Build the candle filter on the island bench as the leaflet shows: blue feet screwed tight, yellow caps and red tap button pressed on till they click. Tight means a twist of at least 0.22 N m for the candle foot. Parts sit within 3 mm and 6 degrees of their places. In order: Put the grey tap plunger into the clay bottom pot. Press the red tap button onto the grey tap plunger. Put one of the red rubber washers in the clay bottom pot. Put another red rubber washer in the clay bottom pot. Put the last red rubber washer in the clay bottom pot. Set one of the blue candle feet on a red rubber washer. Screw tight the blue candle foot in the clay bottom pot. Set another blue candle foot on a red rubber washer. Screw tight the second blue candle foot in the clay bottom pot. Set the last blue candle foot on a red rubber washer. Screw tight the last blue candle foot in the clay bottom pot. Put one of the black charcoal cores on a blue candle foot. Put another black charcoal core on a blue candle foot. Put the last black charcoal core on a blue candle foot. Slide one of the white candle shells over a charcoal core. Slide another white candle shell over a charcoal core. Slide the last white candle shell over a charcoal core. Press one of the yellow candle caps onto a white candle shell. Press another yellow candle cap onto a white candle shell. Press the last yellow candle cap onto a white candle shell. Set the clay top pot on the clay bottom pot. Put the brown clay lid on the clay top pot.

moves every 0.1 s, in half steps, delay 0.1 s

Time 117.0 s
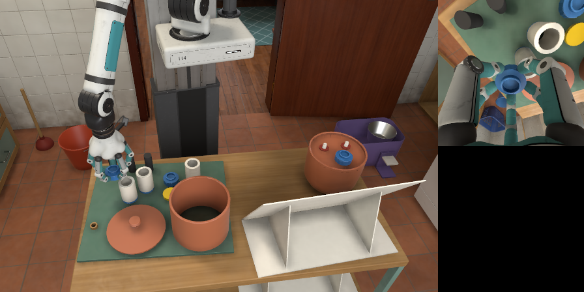C543 R424698441500600500535500406045t500469646i530490646m518524646r482525646l470490646e448554497

R608488519500434500500
R609488520500432500500
R608488519501432498500
R608488519501432498500
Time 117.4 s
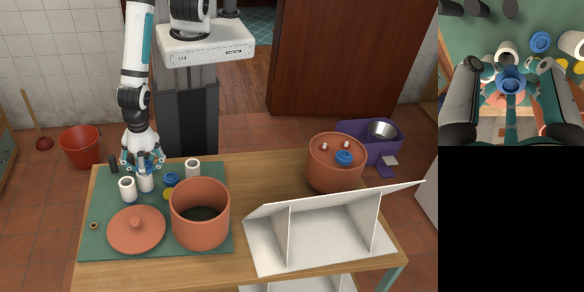C543 R447696444499600500576501435045t500469646i529490646m518524646r482525646l470490646e460549500

R608490519501432498500
R608488519498432499500
R608488519500432497500
R606488520501432498500
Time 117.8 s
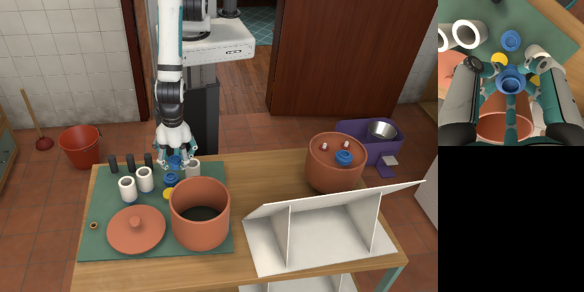C543 R471694448500600500598500481045t500469646i529490646m518524646r482525646l470490646e472545503

R605490519501432498500
R606490517501432498500
R606488517501434498500
R606488517498434499500
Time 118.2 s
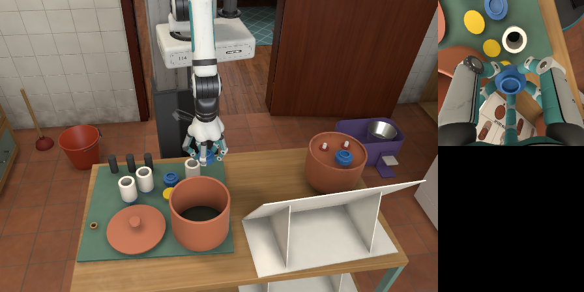C543 R494692451499600500595501531045t500469646i529490646m518524646r482525646l470490646e483544506

R606488517498432499500
R606488517501432498500i487505495m493488495l513507494
R605488519501432498500
R606488517500432497500
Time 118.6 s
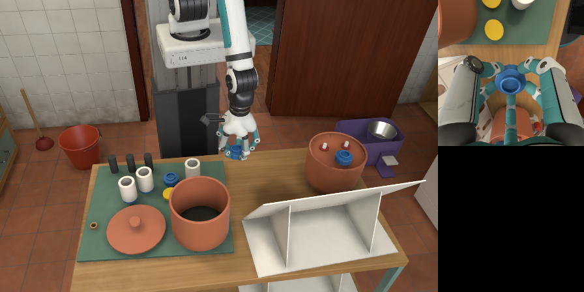C543 R518690455499600500568501574045t500469646i530490646m518524646r482525646l470490646e494544509

R605488519501432498500
R605488519501434498500
R606490517501434498500
R604488516500432497500
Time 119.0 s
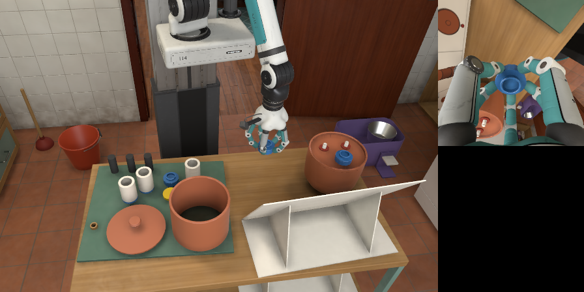C543 R544688459499600500517500599045t500469646i530490646m519524646r482525646l470490646e504546511

R603488518500432497500
R605488519501432498500
R605488519501432498500
R606488517501432498500
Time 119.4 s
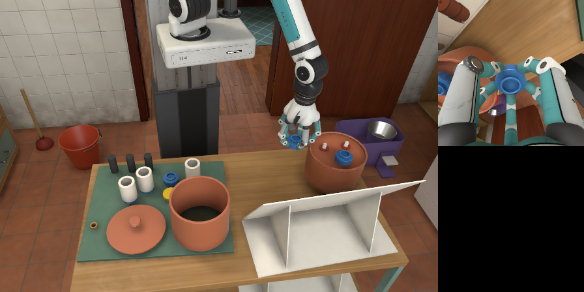C543 R567685463499600500466500594045t500469646i530490646m519524646r482525646l470490646e514550513

R602490516500436497500
R583502514498454499500
R560512511498472499500
R531510506501488498500
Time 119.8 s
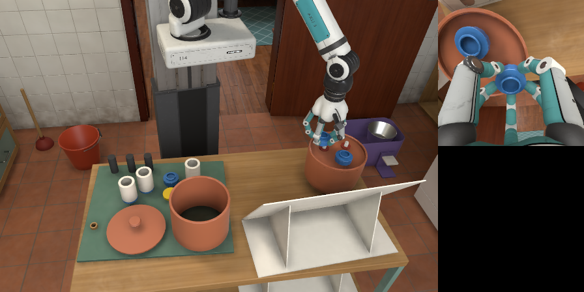C543 R583686465499600500440500580045t500469646i530490646m519524646r482525646l470490646e523557514

Rt500510496m491489494r506487494l514505494
hold
hold
hold
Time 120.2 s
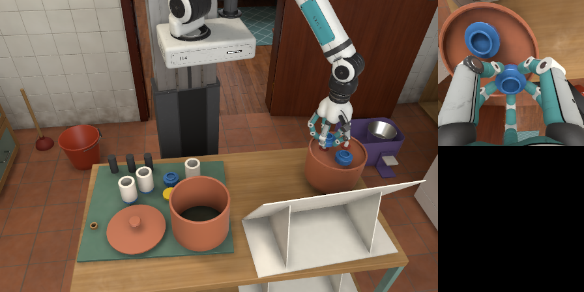C543 R584687465500600500439500580045t500469646i529490646m518524646r482525646l470490646e524558514

hold
R496498502
R494498501
R494498501
Rm493488495l514507494
hold
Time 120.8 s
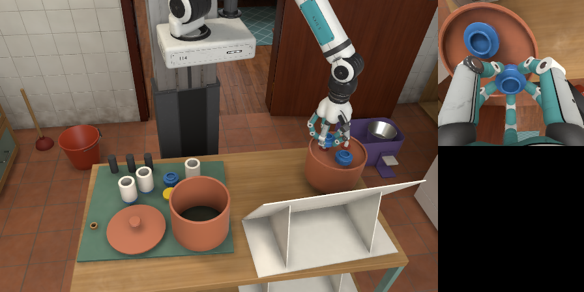C543 R584687465500600500440500580045t500469646i529490646m518524646r482525646l470490646e524557514

hold
R498506503
R499516502500498500500
R499520502
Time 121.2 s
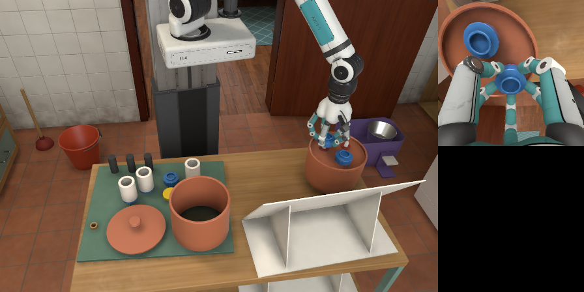C543 R584689465500600500439500579045t500469646i529490646m518524646r482525646l470490646e525558513

R497518500
R496510502
hold
hold
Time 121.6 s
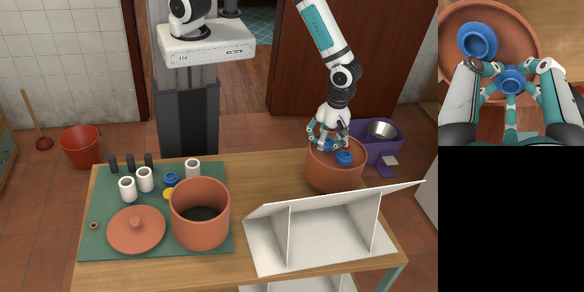C543 R584692465500600500439500579045t500469646i529491646m518524646r482525646l470490646e525560513

R497500500500544500500t500509497i488504495m493489495r506487495l513506494
R497500500500588500500t500508497i489503495m493490495r506488495l512506495
R496500502500606500500i489503496m493490496l512505495
R497500500500608500500i490503496m494490496r506488495
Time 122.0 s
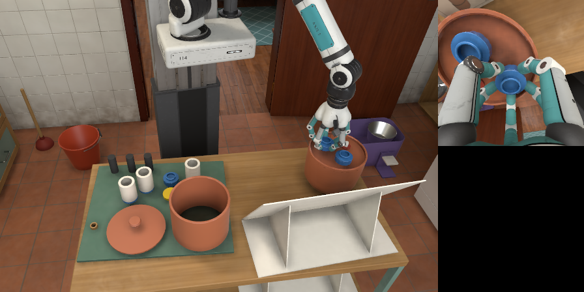C543 R584692465500600500485500599046t500469646i529490645m518525646r482525646l470490646e526560513

R497500500500608500500t500507497l512505495
R497500500498608499500
R497500500498606499500
R497500500501606498500
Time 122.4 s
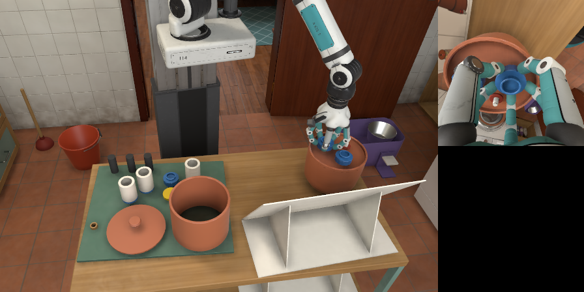C543 R584692465500600499559501580046t500469646i529490645m518524646r482526646l470491646e526560513

R497500500501608498500
R497500500500608500500
R497500500500608500500
R497500500500608500500
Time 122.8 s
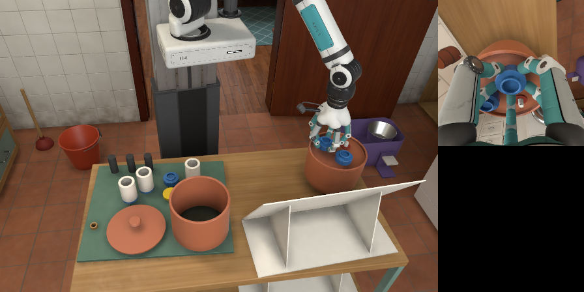C543 R584692465500600500597500524046t500469645i529490645m519524646r482526646l470491646e526560513

R497500500498608499500
R497500500498606499500i490505497m493491496r505488496l511504496
R496500499500606500500
R496500499500608500500
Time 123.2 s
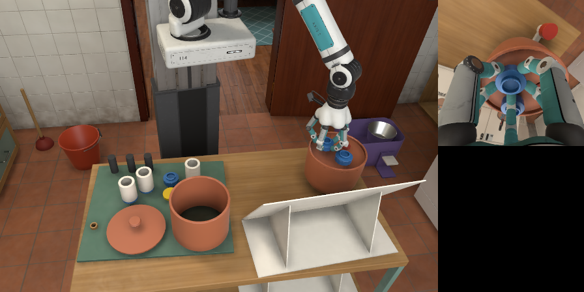C543 R584692465500600500580500440046t500469646i530490646m519524646r482525647l470490646e526560513

R497500500500608500500
R496500502500608500500
R494500501500608500500
R494500501500608500500
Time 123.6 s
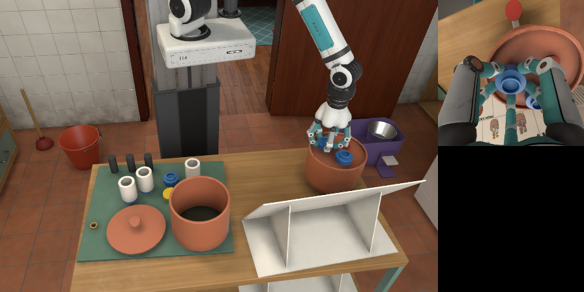C543 R584692465500600500523500403046t500469646i530490646m518525646r482525647l470490646e525560513

R496500502500606500500
R496500502499606502500
R496500502499608502500
R496500502500608500500
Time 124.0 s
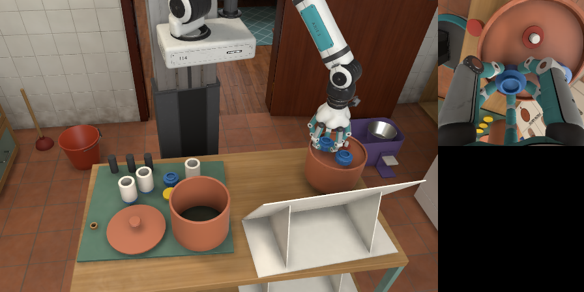C543 R584692465500600500439500421046t500469646i530490646m518525646r482525647l470490646e526560513

R496500502500606500500
R496500502500606500500
R496500502500606500500
R496500502500608500500
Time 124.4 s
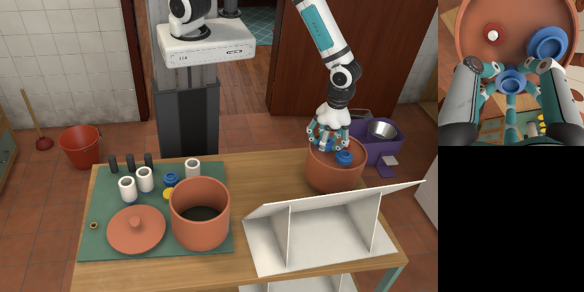C543 R584692465500600500403500477046t500469646i530490646m518525646r482525647l470490646e526560513

R496500502500606500500
R496500502500578500500
R496500502500538500500
hold
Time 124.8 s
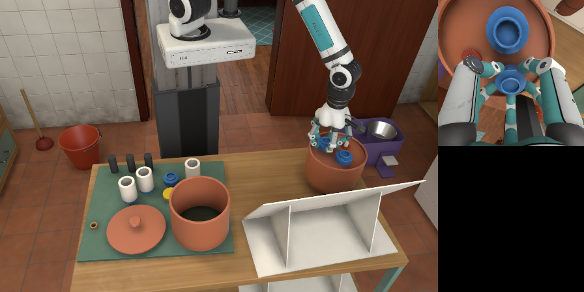C543 R584692465500600500409500541046t500469646i529491646m518525646r481525647l470490646e526560513

hold
Rt500507498i491504496m494492496r506489495
R496500502500504500500t500503499i496502498m497496498r503495498l505502498
R496500502500508500500t500500499i500500501m500500501r500500501l500500501
